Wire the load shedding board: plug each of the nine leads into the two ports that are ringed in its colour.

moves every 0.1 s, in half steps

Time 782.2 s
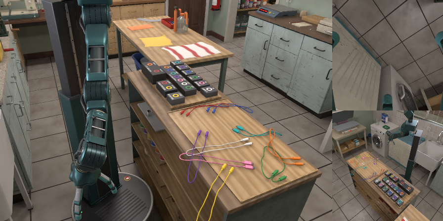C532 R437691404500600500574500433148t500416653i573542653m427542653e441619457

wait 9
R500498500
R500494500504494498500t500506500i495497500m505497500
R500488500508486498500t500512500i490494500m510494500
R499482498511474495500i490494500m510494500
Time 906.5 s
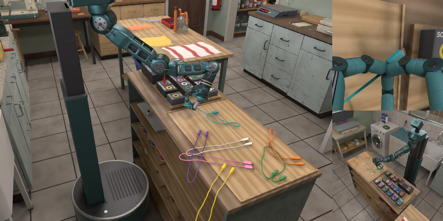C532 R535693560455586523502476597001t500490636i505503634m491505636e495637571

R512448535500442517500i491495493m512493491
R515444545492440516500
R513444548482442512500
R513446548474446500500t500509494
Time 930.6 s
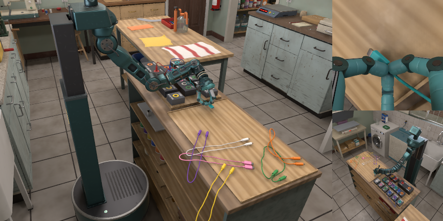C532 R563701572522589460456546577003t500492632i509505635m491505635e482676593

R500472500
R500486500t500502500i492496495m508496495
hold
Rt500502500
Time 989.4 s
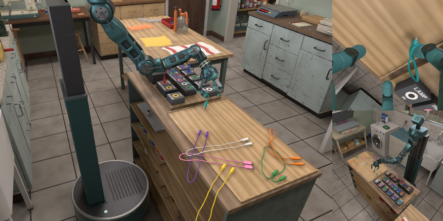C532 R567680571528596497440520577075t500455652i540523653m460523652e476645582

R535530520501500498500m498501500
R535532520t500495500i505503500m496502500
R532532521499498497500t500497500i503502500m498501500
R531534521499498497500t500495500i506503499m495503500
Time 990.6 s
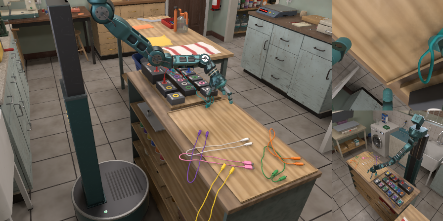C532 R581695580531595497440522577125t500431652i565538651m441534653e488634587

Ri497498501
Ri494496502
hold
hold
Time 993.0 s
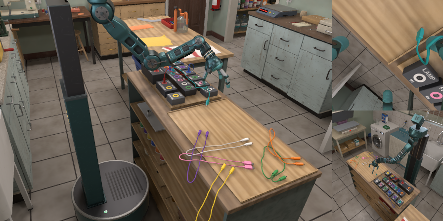C532 R572668578531595497440522577125t500429652i561535653m439535653e482640585

hold
hold
hold
hold
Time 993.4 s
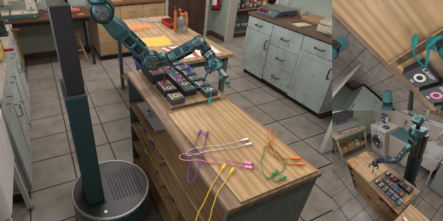C532 R572668578531595497440522577125t500429652i561535653m439535653e482640585

hold
hold
hold
hold
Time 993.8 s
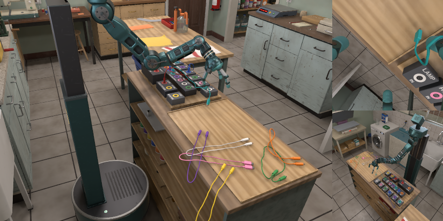C532 R572668578531595497440522577125t500429652i561535653m439535653e482640585

hold
hold
hold
hold
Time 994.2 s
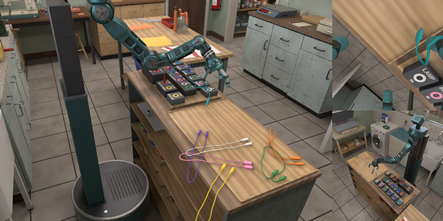C532 R572668578531595497440522577125t500429652i561535653m439535653e482640585

hold
hold
hold
hold
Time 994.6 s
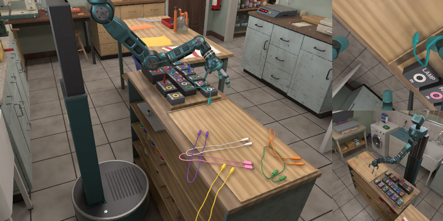C532 R572668578531595497440522577125t500429652i561535653m439535653e482640585

hold
hold
hold
hold
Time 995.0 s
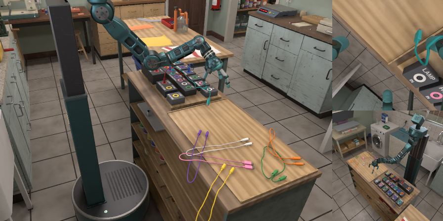C532 R572668578531595497440522577125t500429652i561535653m439535653e482640585

hold
hold
hold
hold
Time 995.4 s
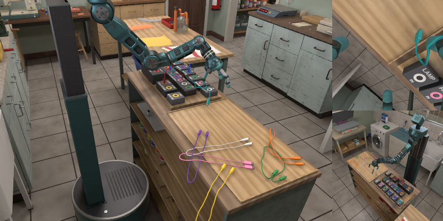C532 R572668578531595497440522577125t500429652i561535653m439535653e482640585

hold
hold
hold
hold
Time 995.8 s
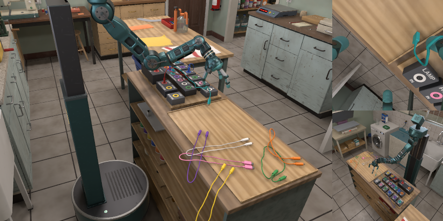C532 R572668578531595497440522577125t500429652i561535653m439535653e482640585

hold
hold
hold
hold
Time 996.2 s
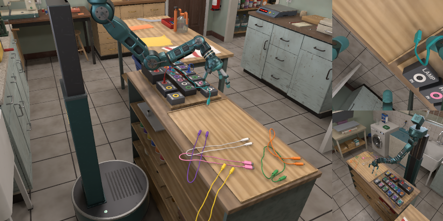C532 R572668578531595497440522577125t500429652i561535653m439535653e482640585

hold
hold
hold
hold
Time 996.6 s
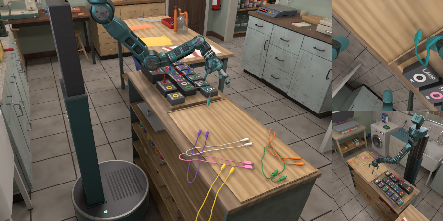C532 R572668578531595497440522577125t500429652i561535653m439535653e482640585

hold
hold
hold
hold
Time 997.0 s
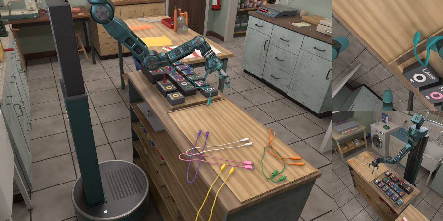C532 R572668578531595497440522577125t500429652i561535653m439535653e482640585

R496508477499500502500
R495520459500500504500
R505536470
R518548492501500503500
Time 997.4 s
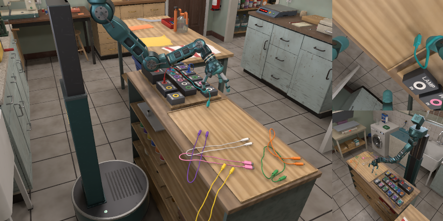C532 R572673572529596497440521577125t500429652i561535653m439535653e482640583

R523554507500500504500
R523554513i500500499
R522554515499500502500
R522554515501500503500
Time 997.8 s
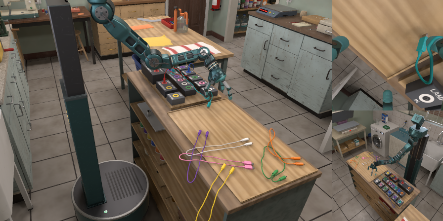C532 R577685574526596497440519577125t500429652i561535652m439535653e486637584

R520554514500500504500i501500500
R518550514
R512532509
hold
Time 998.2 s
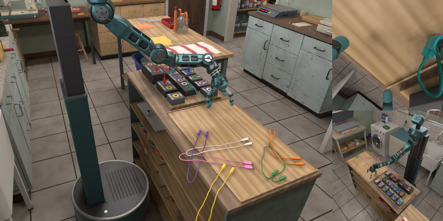C532 R581695577524597497439517578125t500429652i562536652m439535653e492630585

hold
hold
R500500500i499500501
hold
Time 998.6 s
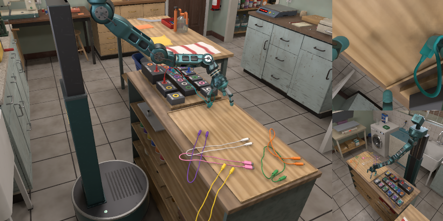C532 R581695577524597497439517578125t500429652i562536652m439535653e492630585

hold
hold
hold
hold
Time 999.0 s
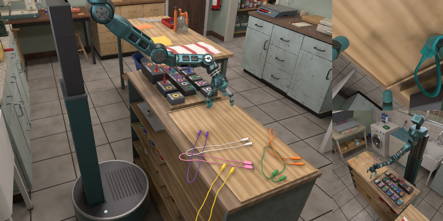C532 R581695577524597497439517578125t500429652i562536653m439535653e492630585

Rt500502501i499499500m501500500
Rt500520507i491495504m504498503
Rt500548508i476486509m525486509
Rt500572499i461477508m539478509
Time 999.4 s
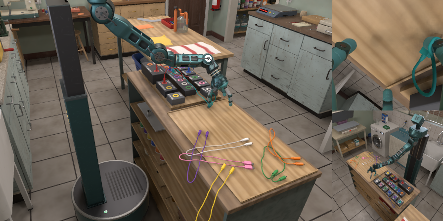C532 R581695577524597497439517578105t500448659i555532656m443533656e492630585

Rt500583480i463479505m539478506
Rt500560477m525485502
Ri488493500m511494500
R501500496500498500500t500514490i493496500m505497500
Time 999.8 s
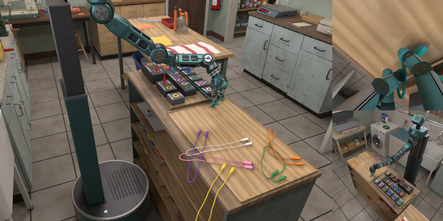C532 R581695578524597497439517578037t500529640i523513662m479512663e492630586

Rt500507495i492495499m506496499
Rt500505495i488493498
Rt500504496i488493497
Ri489494497
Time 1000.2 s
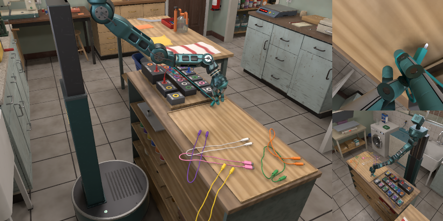C532 R581695578524597498439517577032t500536634i517510662m484509662e491630585

hold
R502490494
R500478494
R497460497500498500500t500500501i496498499
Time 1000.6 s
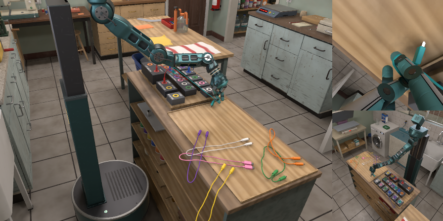C532 R580693578524597498439517577030t500537633i512507661m484509662e491631585

R492444499
R486436497t500499501i498499500
R484432492i499500500
R478436485t500499501i501500500
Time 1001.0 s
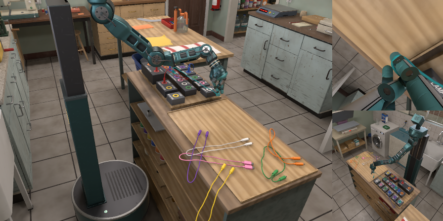C532 R578682577524597498439517577028t500536635i512507661m484509662e488635585

R474442483i501501500
R482464486
Ri502501500
R501498498
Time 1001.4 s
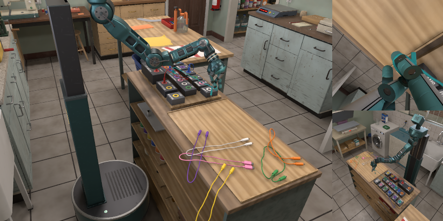C532 R574672575524597498438517577029t500535635i514508661m484509662e486637584

Ri501501500
hold
hold
hold
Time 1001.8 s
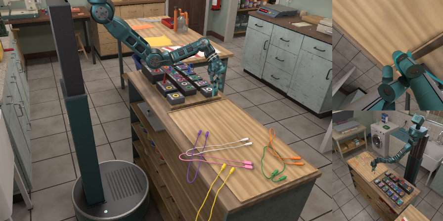C532 R574672575524597498438517577031t500535635i515509661m484509662e486636584

hold
hold
hold
Ri500500501
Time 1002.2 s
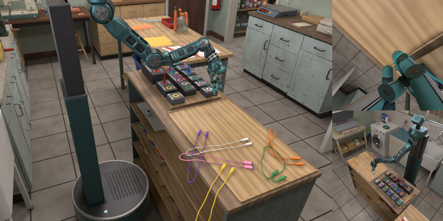C532 R574672575524597498438517577031t500535635i515509661m484509662e486636584

hold
hold
hold
Ri500500499
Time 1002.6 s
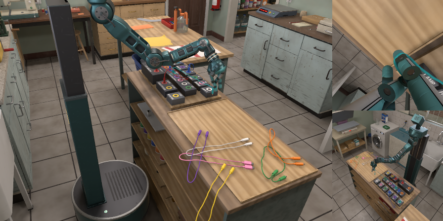C532 R574672575524597498438517577031t500535635i517510662m484509662e486636584

Ri499499499
hold
hold
hold
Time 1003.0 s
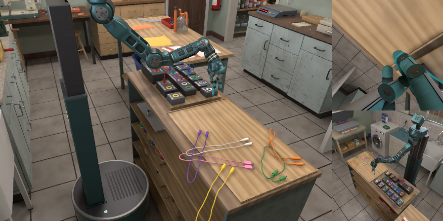C532 R574672575524597498438517577031t500535635i516509662m484509662e486636584

hold
hold
Ri499499500
hold
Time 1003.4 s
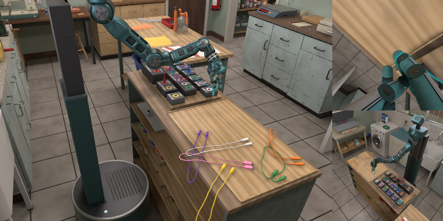C532 R574672575524597498438517577031t500535635i516509662m484509662e486636584

hold
Ri498499500
hold
hold
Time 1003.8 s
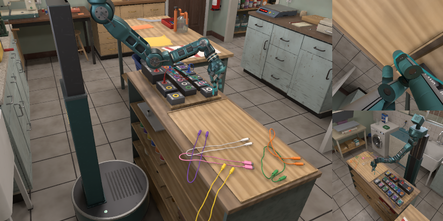C532 R574672575524597498438517577031t500535635i516509662m484509662e486636584

Ri498499499
hold
Ri501501500
Rt500485511i510506502m491505502
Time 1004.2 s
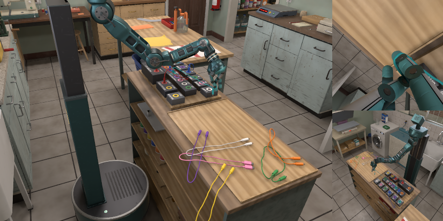C532 R574672575524597498438517577030t500535635i515509661m484509662e486636584

Rt500454525i522513502m477514502
Rt500422526i539523497m457525497
Rt500401509i546527491m451528490
Rt500421494i535520491m463521490
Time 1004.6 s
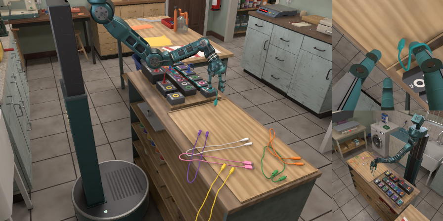C532 R574672574524597498438517577084t500463663i548528662m450529662e486636584

Rt500454489i521512493
Ri513508494m490506495
Rt500495498i507504497
hold
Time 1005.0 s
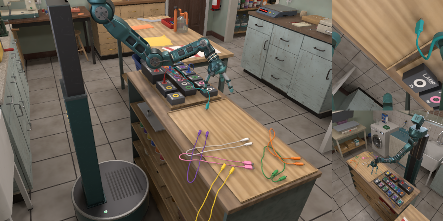C532 R574672574524597498438517577148t500417653i572541653m428542653e486636584

hold
R491500484501500498500
R488506471502500494500
R495522479503500493500
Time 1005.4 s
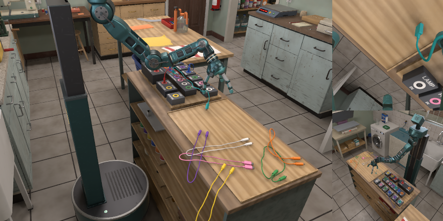C532 R573672571526597498439518577148t500416653i573542653m427542652e484639582

R505538498503500493500
R512548507503500493500
R515548510503500493500i500500499
R515548512503500493500
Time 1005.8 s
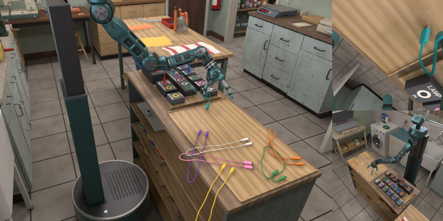C532 R575681572531595501440519578148t500416653i573542653m427542652e481641581

R512546513503500493500
R512546513503500493500
R511544515501500492500
R505528521
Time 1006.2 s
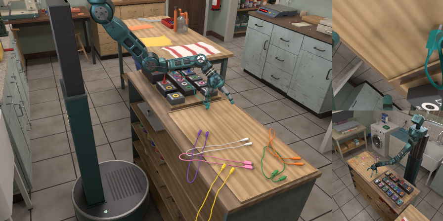C532 R578691575536593502441521578148t500416653i573542652m427542652e481641582

R495512530501500498500i500500501
R488502536i500500501
R485492539
R483482536
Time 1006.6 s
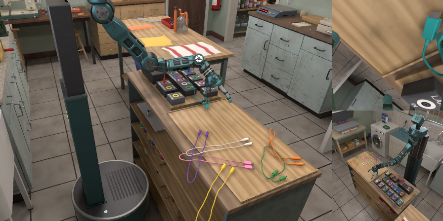C532 R576692582537593502441521578148t500416653i573542653m427542652e479642586

R482480529
R489486517
hold
hold
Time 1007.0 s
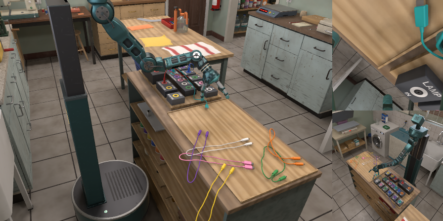C532 R573689587537593503441522578148t500416653i573542653m427542652e477644587

hold
R500498500
hold
R499488502
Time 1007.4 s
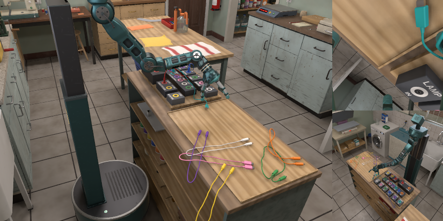C532 R574689587537593503441521578148t500416653i573542653m427542652e477644587

R499476504
R499466504
R499460504
R497452503
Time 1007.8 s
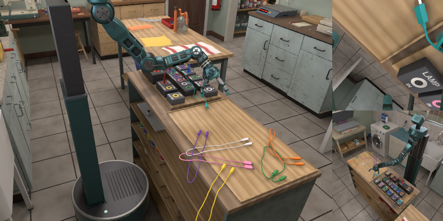C532 R573682587537593503441521578148t500416653i573542653m427542652e477643588

R494446498
R490440492
R486440486
R489462489
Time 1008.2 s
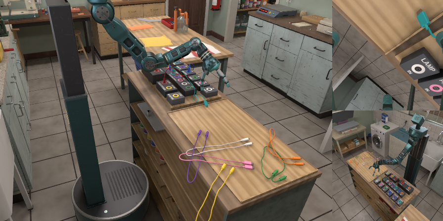C532 R572671586537593503441522578148t500416653i573542653m427542652e478643587

R497488497
hold
R502500501
R500500500
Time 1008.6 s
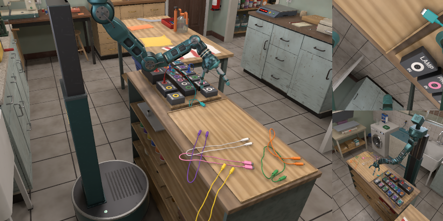C532 R571668586537593503441521578148t500416653i573542653m427542652e479642587

hold
R494490498500502500500t500506500i495497500m505497500
R488472497501506498500t500511500i490494500m510494500
R474490496503514508500t500511500m510494500
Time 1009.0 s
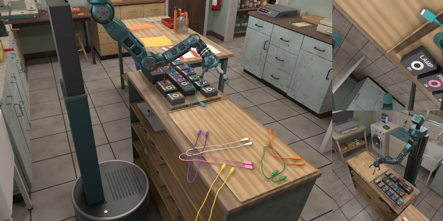C532 R570665585538593502443522579141t500421653i568539653m432539653e478643587

R454542492503524529500t500509499i491495499m509495499
R442578490505532543500t500506500i491495500m510494500
R440588489501534546500t500505500i490494500m510494500
R451582489500528539500t500505500i490494500m511494500
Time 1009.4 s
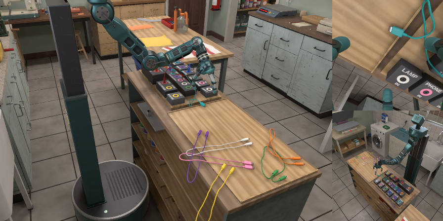C532 R557679583512599499458506591116t500431653i557533653m444532653e481641588

R470570495503520525500t500507500i490494500m510494500
R486548497504512512500t500508500i490494500m510494500
R496520499t500508500i490494500m510494500
R500504500500502500500t500508500i490494499m510494498
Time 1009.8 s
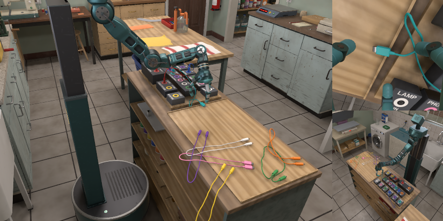C532 R553690582500600500467500594092t500440653i545526653m456526653e482639588

Rt500508500i490494494m510494493
Rt500509500i490494490m510494489
Rt500509500i489494486m511494486
Rt500511496i490494489m510494490
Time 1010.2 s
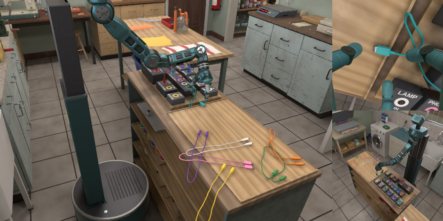C532 R553690582500600500468500595065t500450653i532518643m469518642e482639588

Rt500512491i496498493m503498494
Rt500512487i497498497m503498498
Rt500512487i498499499
Rt500509494i498499499
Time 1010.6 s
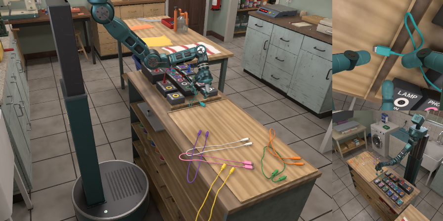C532 R553690582500600500468500595046t500466640i526515636m474515636e482639588

Rt500501503i495497498m505497498
Rt500496504i499499500m501500500
Rt500500497
Rt500504494
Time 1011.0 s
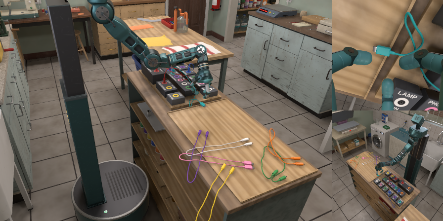C532 R553690582500600500468500595042t500467641i523514636m477513636e482639588

R500498500t500506496i500500501m500500501
R497480501501504498500t500509498i496498500m504498500
R497458501503510493500t500506500
R498454499510520480500t500504500i496498500m504498500
